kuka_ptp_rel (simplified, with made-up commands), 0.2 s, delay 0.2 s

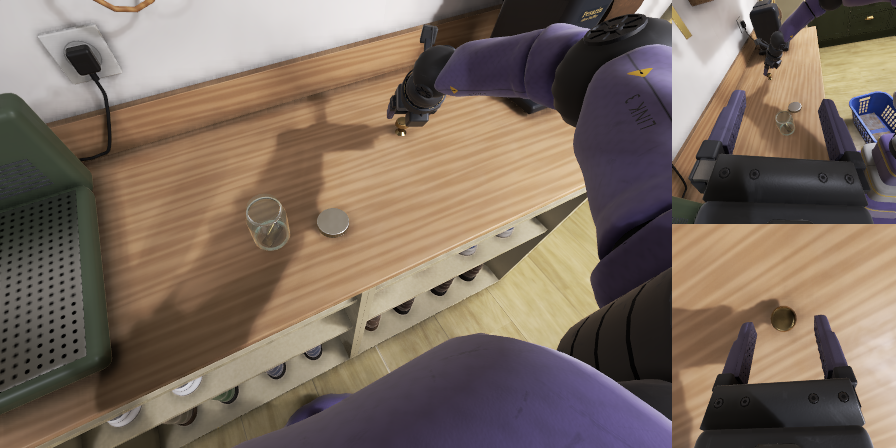R joints 91 51 -122 60 -107 34 56, 495 -390 58, 51 -26 -82, -46 -89 0, 54. L joints 31 44 9 112 128 -81 120, 317 139 334, 9 -99 -7, -94 -6 -34, 68. Torso joints 390. Camera 101 -33 461, 48 -25 -84, -46 -89 0

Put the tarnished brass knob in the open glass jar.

R: PTP_REL {A1 -3.28, A2 -2.49, A3 1.14, A4 -5.45, A5 3.31, A6 -1.87, A7 -3.55}
